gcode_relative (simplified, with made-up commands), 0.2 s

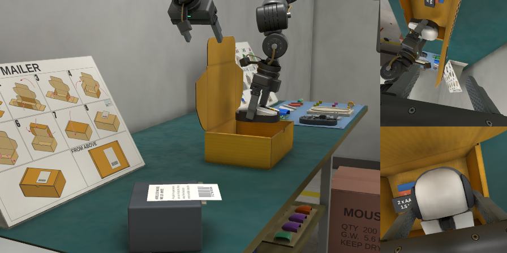R 472 -108 123, 26 -1 -97, -3 -100 0, 96. L 570 73 351, -2 -74 -67, 100 -3 1, 81. Base. Camera 86 1289 379, 39 -90 -20, -92 -39 -1

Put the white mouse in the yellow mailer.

T1 G91 G1 X5.3 Y-1.8 Z-33.7 A0.0 B0.0 C0.0 S91.3
